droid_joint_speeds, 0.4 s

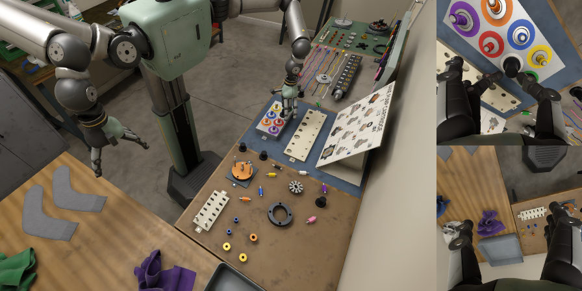R joints 17 131 -13 130 -68 34 36, 324 -455 1268, 0 0 -100, 0 100 0, 126, tips 0 -75 145, 23 74 147, 0 74 147, -23 74 147. L joints 82 64 -103 112 -70 -11 97, 444 328 982, 3 -3 -100, -77 64 -5, 23, tips 0 22 145, 23 -82 144, 0 -18 147, -23 -78 145. Torso joints 898. Base. Camera 822 -515 1789, -46 42 -78, 73 68 -6

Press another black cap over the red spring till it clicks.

[-0.01, 0.00, 0.01, -0.01, 0.00, 0.00, 0.00, 0.00, 0.000, 0.000, 0.000, 0.000, 0.000, 0.000, 0.000, 0.000, 0.000, 0.000, 0.000, 0.000, 0.08, -0.41, 0.08, 0.02, -0.17, 0.04, 0.45, 0.72, 0.000, 0.014, 0.000, 0.000, -0.039, -0.026, 0.000, -0.017, 0.000, 0.000, -0.045, -0.026, -0.001, 0.000, 0.000, 0.000]
